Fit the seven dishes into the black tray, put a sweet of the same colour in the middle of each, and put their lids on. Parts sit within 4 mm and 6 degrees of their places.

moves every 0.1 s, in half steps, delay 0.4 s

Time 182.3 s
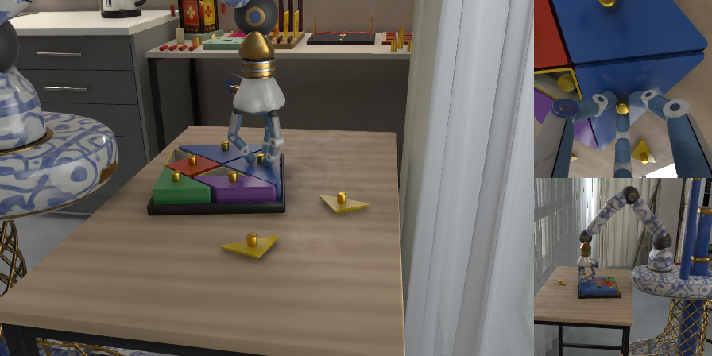C523 R492588473499600500599501512024t500480646i517509646m483510646e436467474

R506466494
R518452485500496500500
R537454470500488500500
R560468455500478500500
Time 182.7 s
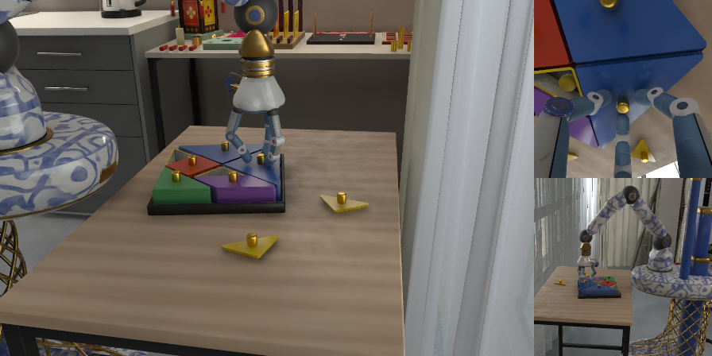C523 R492587473499600500599501512032t500476646i521512646m480511647e436467474

R574486443500474500500
R579496440500474500500
R580502438500474500500
R577512439501472498500
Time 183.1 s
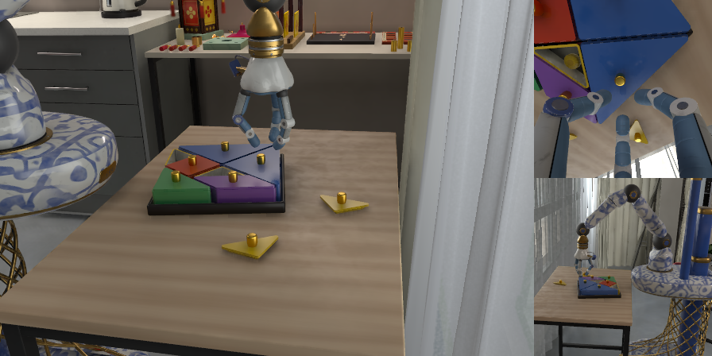C523 R498578469499600500598501518032t500476646i521512646m480511647e434465472

R569524445501476498500
R557538456501480498500
R539544471501486498500
R520538485
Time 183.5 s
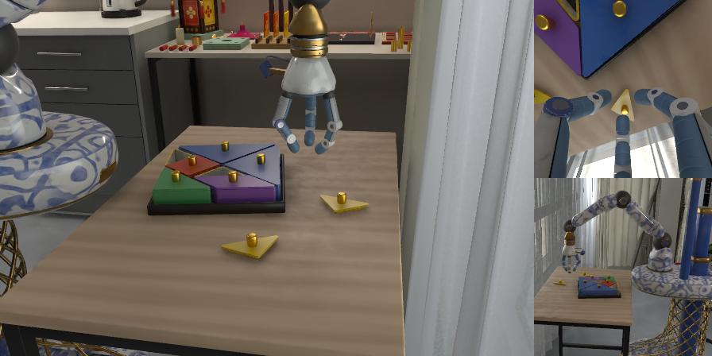C523 R515578456498600500593502537032t500476646i521512646m480512647e444474465

R506524496499498497500
R502512501
hold
hold
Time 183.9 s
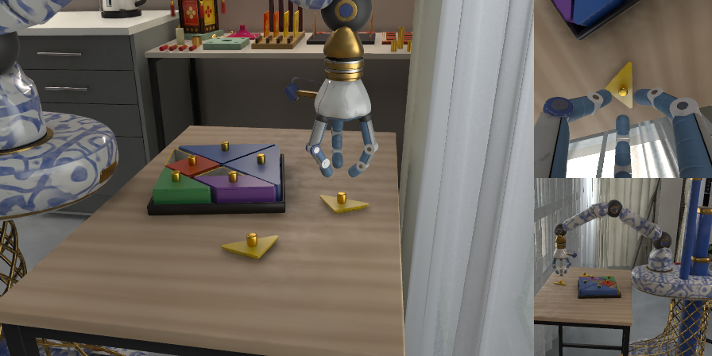C523 R526585448498600501587501549032t500476646i521512646m480512647e453487458

hold
R499508502t500504500i496498500m504498500
R497518501
R497528501t500504500i496498500m504498500
R497534501t500504500i496498500m504498500
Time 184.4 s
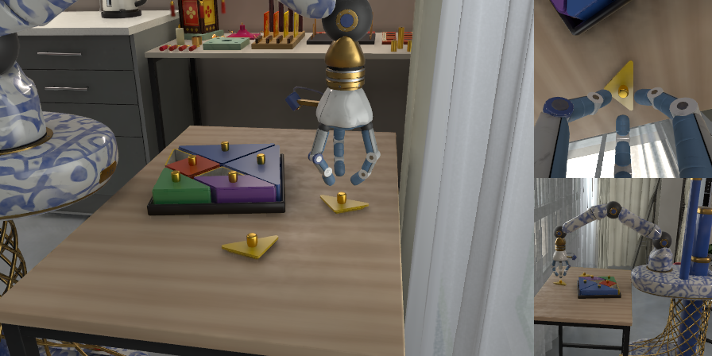C523 R527588448499600500587501550032t500476646i521512646m480512647e455489458

R500530500t500504500i496498500m504498500
R500520500t500504500i496498500m504498500
Rt500504500i496497500m505497500
Rt500504500i496497500m505497500
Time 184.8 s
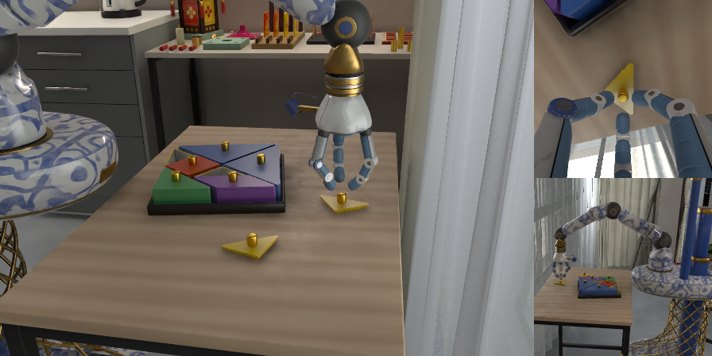C523 R526590448499600500587501550025t500479646i518510647m482510647e455490458

R500500500t500504500i496497500m505497500
R500498500500502500500t500502499i496498498m503498498
R498486499t500506496i490495494m509495494
R497470501500504500500t500511494i485492490m515491490
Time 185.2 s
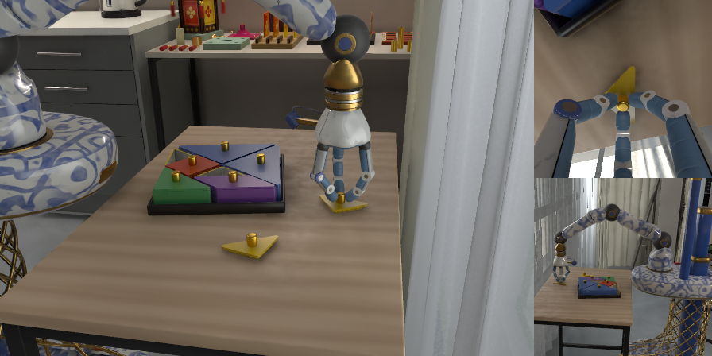C523 R526596448499600500587501550015t500485646i514508647m487507647e457493458

R491450503500512500500t500512494i484491490m516491490
R484438505500522500500
R479442506500530500500i485492491e474456521
R477456507500536500500
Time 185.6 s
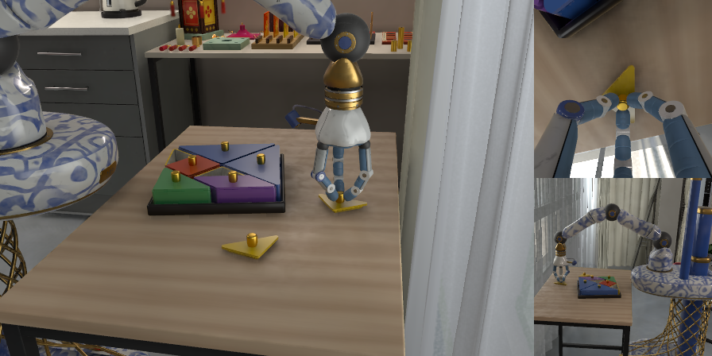C523 R526595448499600500587501549011t500486646i512506647m489506647e456492458

R475468511500538500500
R474478508500538500500
R474484508500538500500
R474486508500536500500
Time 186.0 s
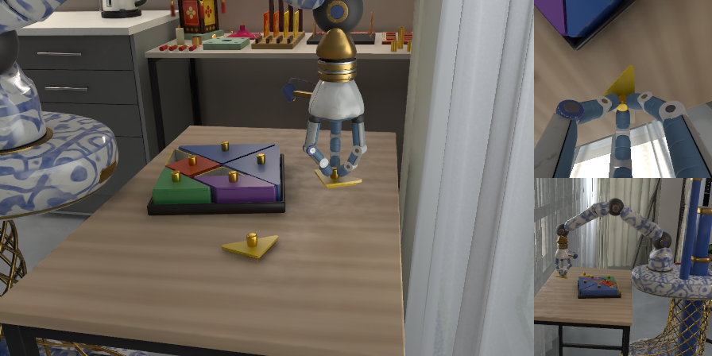C523 R523584449500600500593500535010t500487646i511506646m489506646e452484460

R474488508499536502500
R474492508499538502500
R473496510500538500500
R473496510500538500500
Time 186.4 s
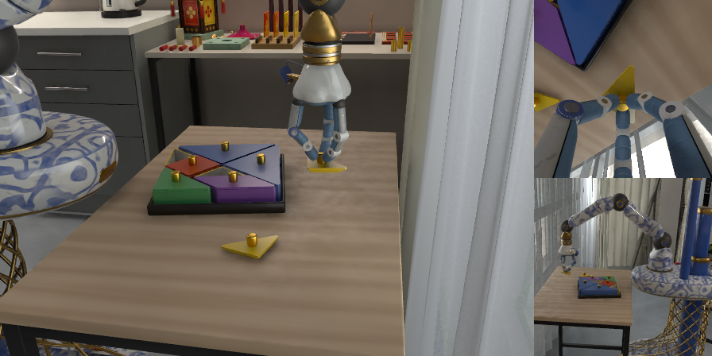C523 R518578451500600500600500507010t500487646i511506646m489506646e447477464

R474496508501538503500
R476498509502538501500
R477500507500536500500
R474500508500536500500
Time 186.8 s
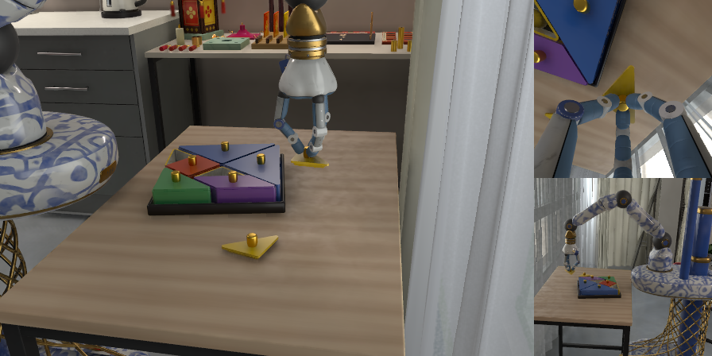C523 R512577453500600500598500480010t500487646i511506646m489506646e443473467

R474500508500538500500
R474498508499538502500
R474500508499538502500
R475500511500538500500
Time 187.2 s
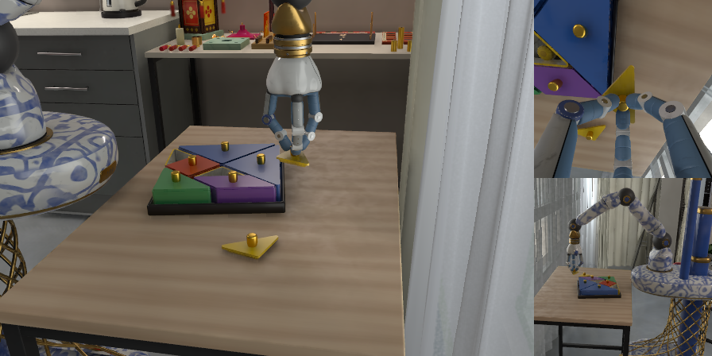C523 R507576454500600500588500453010t500487646i511506646m489506646e440470470

R474500508500538500500
R474498508500536500500
R474498508500536500500
R474500508499538502500
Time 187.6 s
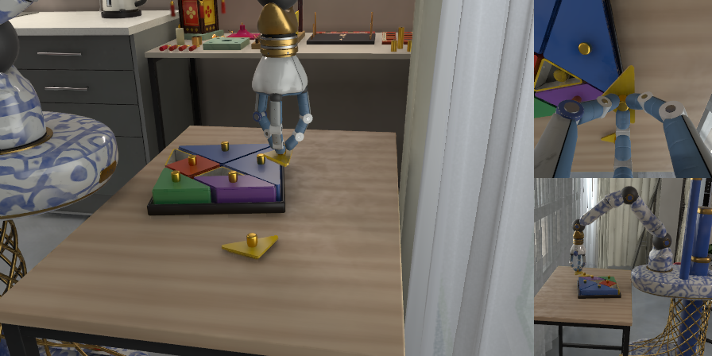C523 R501576456500600500571500430010t500487646i511506646m489506646e436467473

R475500511499538502500
R476500509500538500500
R474500508500538500500
R474500508500536500500
